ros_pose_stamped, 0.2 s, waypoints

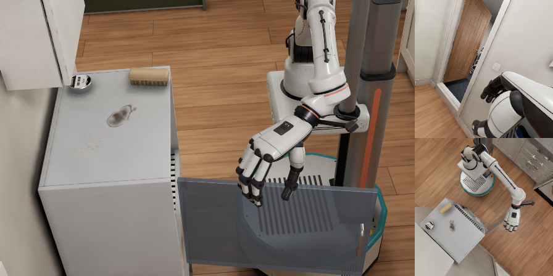R 274 777 1189, 18 35 -92, 86 39 32, 62, tips 21 25 176, 30 108 178, 6 108 178, -18 109 173, -40 112 155. Camera 417 1802 2332, 0 -74 -68, -100 5 -5
pose: {position: {x: 0.2745, y: 0.7767, z: 1.1888}, orientation: {x: -0.513, y: -0.834, z: -0.201, w: 0.014}}
gripper: {position: 0.0622}
thumb: {thumb_x: 0.0214, thumb_y: 0.0247, thumb_z: 0.1765}
index: {index_x: 0.0297, index_y: 0.1082, index_z: 0.1779}
middle: {middle_x: 0.0057, middle_y: 0.1080, middle_z: 0.1776}
ring: {ring_x: -0.0180, ring_y: 0.1092, ring_z: 0.1727}
little: {little_x: -0.0395, little_y: 0.1123, little_z: 0.1554}

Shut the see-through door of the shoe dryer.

pose: {position: {x: 0.2536, y: 0.7995, z: 1.1544}, orientation: {x: -0.467, y: -0.862, z: -0.195, w: 0.008}}
gripper: {position: 0.0618}
thumb: {thumb_x: 0.0215, thumb_y: 0.0245, thumb_z: 0.1765}
middle: {middle_x: 0.0057, middle_y: 0.1078, middle_z: 0.1776}
ring: {ring_x: -0.0180, ring_y: 0.1096, ring_z: 0.1726}
little: {little_x: -0.0394, little_y: 0.1130, little_z: 0.1553}
